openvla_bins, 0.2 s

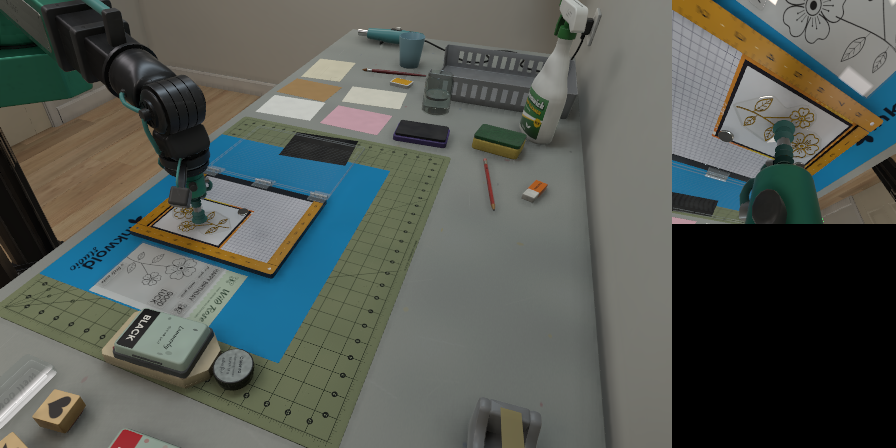R -219 -8 706, -1 78 63, -92 24 -32, 40. Camera 452, 1 -78 -63

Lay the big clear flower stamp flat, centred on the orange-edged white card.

129 119 121 126 129 126 255
